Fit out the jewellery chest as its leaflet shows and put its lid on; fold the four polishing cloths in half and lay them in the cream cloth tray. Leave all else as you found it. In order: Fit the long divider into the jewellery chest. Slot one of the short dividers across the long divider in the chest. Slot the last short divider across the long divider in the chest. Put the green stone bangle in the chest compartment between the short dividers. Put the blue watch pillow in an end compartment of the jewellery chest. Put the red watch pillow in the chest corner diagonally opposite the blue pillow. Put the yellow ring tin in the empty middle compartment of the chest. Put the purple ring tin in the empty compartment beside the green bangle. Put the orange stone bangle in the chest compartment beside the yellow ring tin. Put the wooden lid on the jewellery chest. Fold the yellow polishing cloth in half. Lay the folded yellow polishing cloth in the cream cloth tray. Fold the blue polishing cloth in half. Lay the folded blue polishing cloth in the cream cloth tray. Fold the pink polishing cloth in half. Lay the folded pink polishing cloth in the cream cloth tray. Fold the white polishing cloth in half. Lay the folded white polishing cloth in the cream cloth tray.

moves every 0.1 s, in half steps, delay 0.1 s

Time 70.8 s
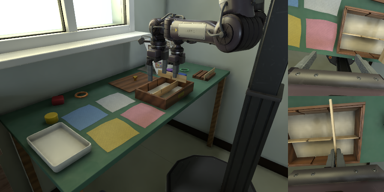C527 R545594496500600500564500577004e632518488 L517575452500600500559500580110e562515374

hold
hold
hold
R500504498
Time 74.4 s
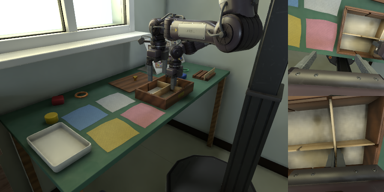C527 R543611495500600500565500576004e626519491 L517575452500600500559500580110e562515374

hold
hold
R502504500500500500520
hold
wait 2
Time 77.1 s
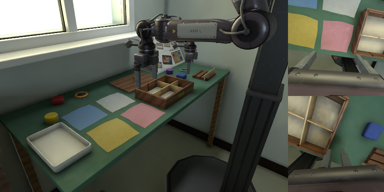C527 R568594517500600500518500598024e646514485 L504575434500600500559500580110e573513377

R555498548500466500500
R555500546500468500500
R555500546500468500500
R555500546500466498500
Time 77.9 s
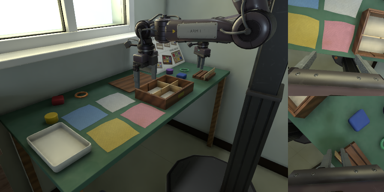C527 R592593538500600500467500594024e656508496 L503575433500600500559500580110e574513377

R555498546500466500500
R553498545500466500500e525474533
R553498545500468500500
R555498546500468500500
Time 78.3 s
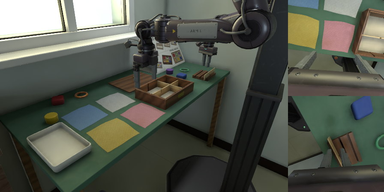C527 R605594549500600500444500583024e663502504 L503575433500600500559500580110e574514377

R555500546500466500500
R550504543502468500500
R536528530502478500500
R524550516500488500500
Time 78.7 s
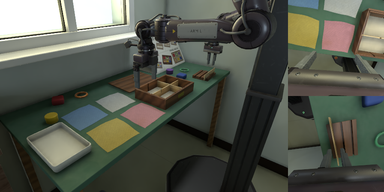C527 R616594559500600500425500566024e667495511 L503575433500600500559500580110e574514377

R511552506500494500500
R502546500
R499544496
R501538496
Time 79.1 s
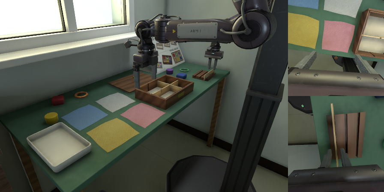C527 R619605562500600500421500561024e664497514 L503575433500600500559500580110e574514377

R500522498
hold
hold
hold
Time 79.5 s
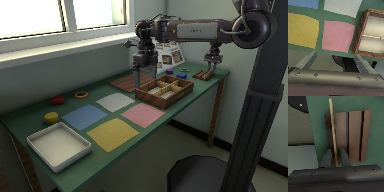C527 R619611562500600500421500561024e662499514 L503575433500600500559500580110e574514377

hold
hold
R499498496 L501498496
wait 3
R500498498500500500476
hold
hold
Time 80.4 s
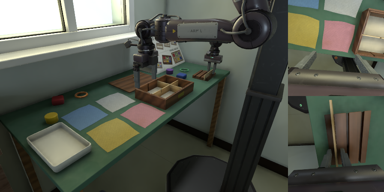C527 R619611561500600500421500561024e662499514 L503575433500600500559500580110e574514377

hold
hold
hold
hold
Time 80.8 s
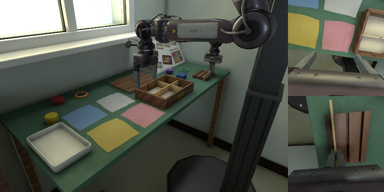C527 R619611561500600500421500561005e662499514 L503575433500600500559500580110e574514377

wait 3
R500488498
R500480498e507498493
R500476498
R501472496
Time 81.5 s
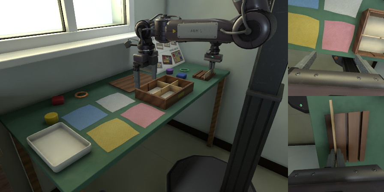C527 R619609562500600500421500561004e663499513 L503575433500600500559500580110e574514377

R500446498
R498424498500502500500
R488428486500508498500
R472448471500514500500
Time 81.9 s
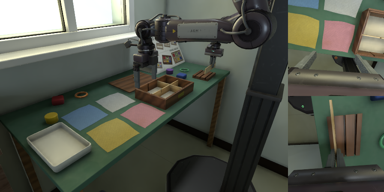C527 R619598561500600500421500562004e667495513 L503575433500600500559500580110e574514377

R457472456500522500500
R444490446500530500500e479532468
R437498441500532500500e472538463
R437500441500532500500
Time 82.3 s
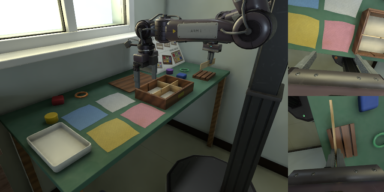C527 R610591553500600500433500574004e666498508 L503575433500600500559500580110e574514377

R439500441500532500500
R439500441500532500500
R438498443500532502500
R439498441500532500500
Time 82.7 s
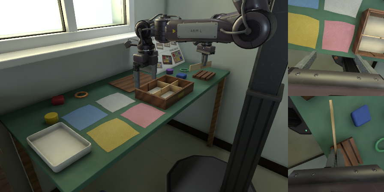C527 R596591541500600500453500588004e660505500 L503575433500600500559500580110e574513377

R439498441500532500500
R439500441500532500500
R439498441500534502500
R439498441500534500500
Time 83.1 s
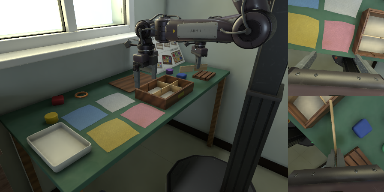C527 R583591528500600500476500597004e652511492 L503575433500600500559500580110e574513377

R441500442500532500500
R440500444500532500500
R438500443500532502500
R440498444502532502500
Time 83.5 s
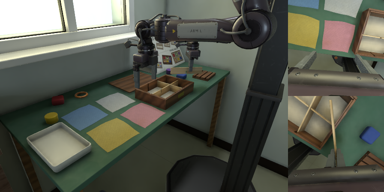C527 R569591516500600500501500600004e646514487 L503575433500600500559500580110e574513377

R440498444502532500500
R441500442500532500500
R439500441500532502500
R438498443500532502500
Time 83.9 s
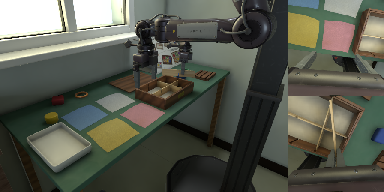C527 R555591503500600500526500597004e640516489 L503575433500600500559500580110e574513377

R440498444500532500500
R440498444500532500500
R441498442500532502500
R442502444500530502500
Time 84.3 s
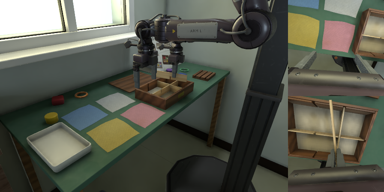C527 R541591491500600500549499587004e629519490 L503575433500600500559500580110e574513377

R448518447500524500500
R457530452500516500500
R474522471
R493506491
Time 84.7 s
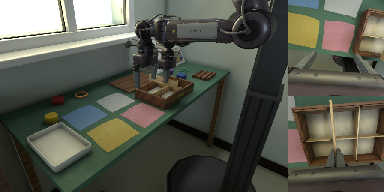C527 R530595479501600501564499577004e617520489 L503575433500600500559500580110e574513377

hold
hold
R502498500
hold
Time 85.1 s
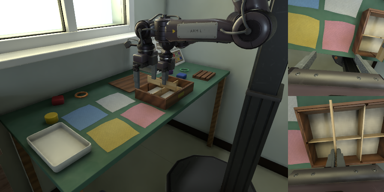C527 R529596478500600500565500576004e616520489 L503575433500600500559500580110e574513377

hold
R502500500
hold
hold
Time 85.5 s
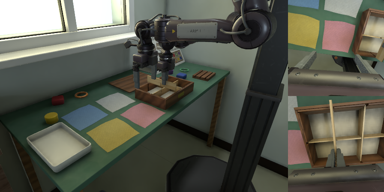C527 R529596478500600500565500576004e616520489 L503575433500600500559500580110e574513377

R504502503500502500500
R504504503
R502508500
R502510498
R502510500
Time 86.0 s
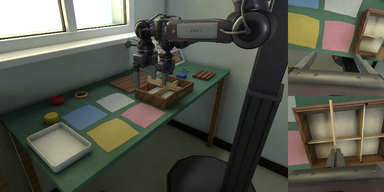C527 R529597478500600500565499576004e616520489 L503575433500600500559500580110e574513377

R502510500
R502510500
R502510500
R502510500
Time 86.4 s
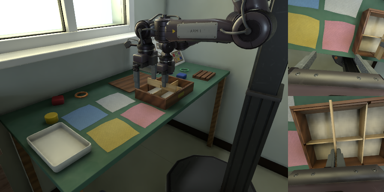C527 R529599478500600500565500576004e615520490 L503575433500600500559500580110e574513377

R502510500
R504512501
R504512501
hold
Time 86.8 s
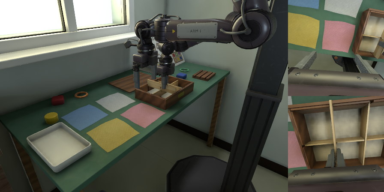C527 R529602478500600500565500576004e614520489 L503575433500600500559500580110e574513377

hold
hold
R504506501
R504514501
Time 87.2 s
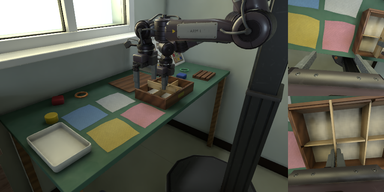C527 R529603478500600500565500576004e614520490 L503575433500600500559500580110e574513377

R502516502
R502516502
R504516501
R504516501
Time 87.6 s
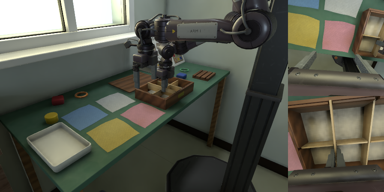C527 R529607478500600500565500576004e613520489 L503575433500600500559500580110e574513377

R502514502
R502512502
R504510501
R504508501
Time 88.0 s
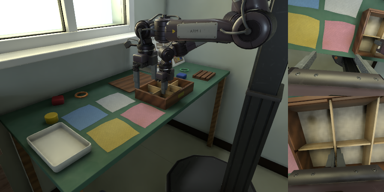C527 R529610478500600500565500576004e611520489 L503575433500600500559500580110e574513377

R502506500
R502504502
hold
hold
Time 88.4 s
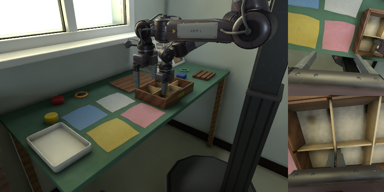C527 R529611478500600500565500576004e611519489 L503575433500600500559500580110e574513377

hold
R504504503500500500520
hold
hold
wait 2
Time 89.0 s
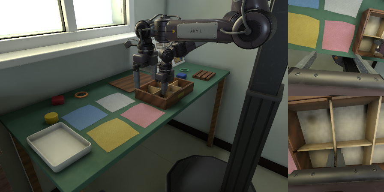C527 R529611478500600500565500576011e611520489 L503575433500600500559500580110e574513377

R500498498
hold
hold
hold
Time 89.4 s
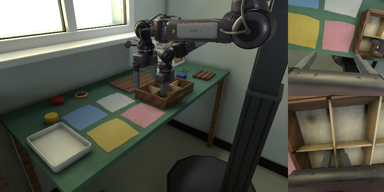C527 R529611478500600500565500576024e611520489 L503575433500600500559500580110e574513377

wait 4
R502500500
hold
hold
R502498500
hold
R502478500
R502442500
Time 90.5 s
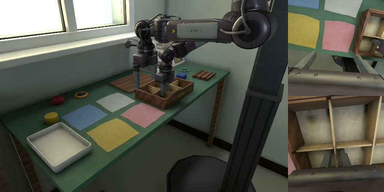C527 R529611478500600500565500576024e611520489 L503575433500600500559500580110e574513377

R505422505
R510426516
R516448535
R525474557
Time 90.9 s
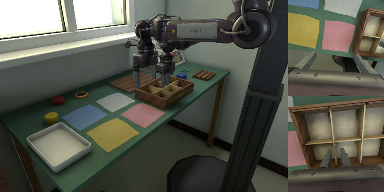C527 R530597480500600500565500576024e617520489 L503575433500600500559500580110e574513377

R532490574
R535498581
R537500583500500500503
R537500583
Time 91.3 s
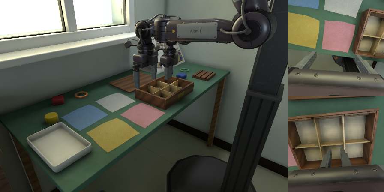C527 R536594495500600500565500576024e624519489 L503575433500600500559500580110e574513377

R537500581
R535500583
R535500583
R535500583
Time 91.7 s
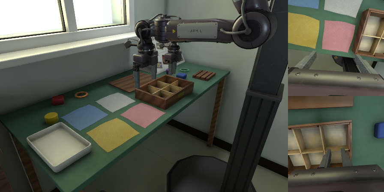C527 R544594513500600500565500576027e627519488 L503575433500600500559500580110e574513377

R535500581
R535500581
R535500581e487502518
R535498583
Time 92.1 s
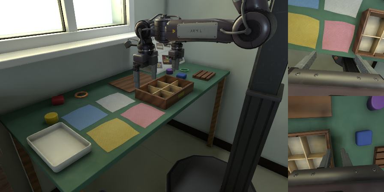C527 R551594532500600500565500576027e626519488 L503575433500600500559500580110e574513377

R535500583500500500503
R535500581
R535498581
R535498581
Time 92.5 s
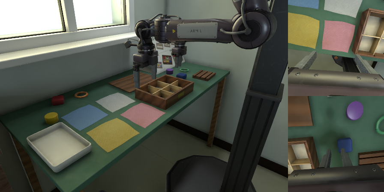C527 R559595550500600500565500576027e623520493 L503575433500600500559500580110e574513377

R535498581
R535498583
R535500581
R535500583
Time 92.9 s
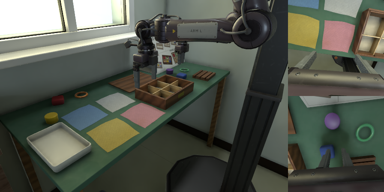C527 R566595568500600499565500576030e619518502 L503575433500600500559500580110e574513377

R532504574
R528516563
R519538544
R509562522
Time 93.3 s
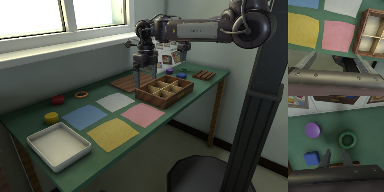C527 R573597585500600499565500576030e617515514 L503575433500600500559500580110e574513377

R503564505
R502544498
R500526498
R501524496
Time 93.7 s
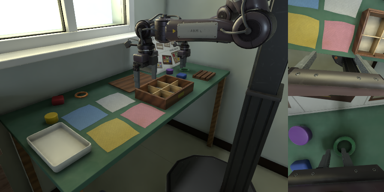C527 R574609588500600499565500576030e615511522 L503575433500600500559500580110e574513377

R501524496
R500524498
R500518498
hold
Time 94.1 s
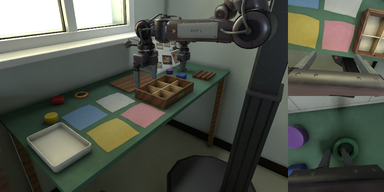C527 R575615588500600500565500576030e612510525 L503575433500600500559500580110e574513377

hold
hold
hold
hold
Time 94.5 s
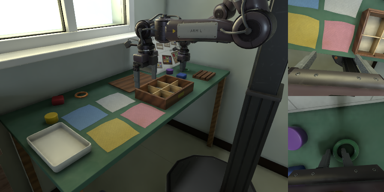C527 R575616588500600500565500576030e611509525 L503575433500600500559500580110e574513377

hold
R499496496
R499496494
hold
hold
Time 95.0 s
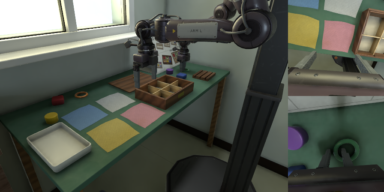C527 R574616588500600500565500576030e611510525 L503575433500600500559500580110e574513377

hold
R500498498500500500496
hold
R500498498500500500496
hold
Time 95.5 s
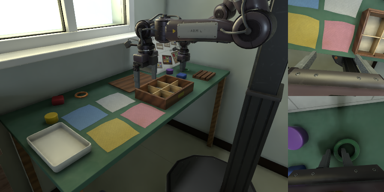C527 R574616588500600500565500576026e611510525 L503575433500600500559500580110e574513377

R500496498502500500496
hold
R501498496500500500496
hold
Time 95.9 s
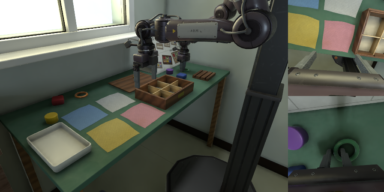C527 R574616588500600500565500576023e612510525 L503575433500600500559500580110e574513377

R500498498500500500496
hold
R502496498500500500496
hold
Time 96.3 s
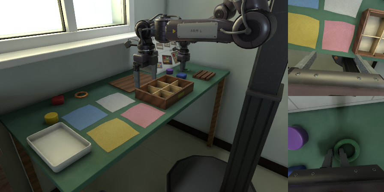C527 R574616588500600500565500576015e611510525 L503575433500600500559500580110e574513377

R500498498500500500496
hold
R501498496500500500496
R501496496500500500505
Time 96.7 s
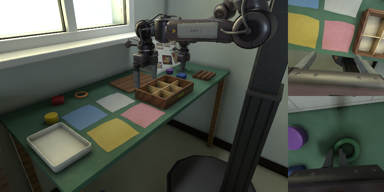C527 R574616588500600500565500576014e611510525 L503575433500600500559500580110e574513377

hold
hold
R500498498
hold
hold
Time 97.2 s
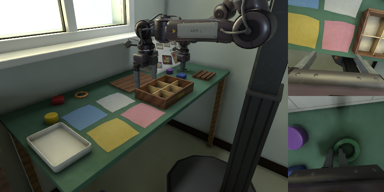C527 R574616588500600500565500576014e611510525 L503575433500600500559500580110e574513377

R500484498
R500472498
R503468496
R499464494
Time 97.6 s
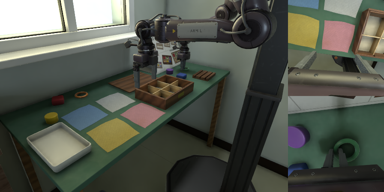C527 R574613588500600500565500576014e613511523 L503575433500600500559500580110e574513377

R494446485
R490428474500498500500
R486430463500496500500
R480446452500494500500
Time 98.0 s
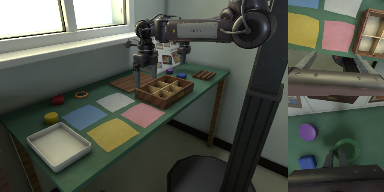C527 R573600584500600500564500577014e618514517 L503575433500600500559500580110e574513377

R472468439500488500500
R463486429500482500500
R460496424500480500500
R460498422500480500500
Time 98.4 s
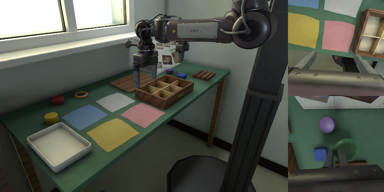C527 R566594571500600500556500583014e619518506 L503575433500600500559500580110e574513377

R460500420500482500500
R460500420500482500500
R458498420500480500500
R458498422500480500500
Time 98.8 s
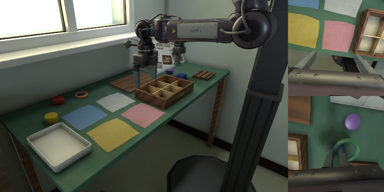C527 R557595554500600501544499590014e621519499 L503575433500600500559500580110e574513377

R460500422498480500500
R460500422498480500500
R460498422500482500500
R462498423500482500500
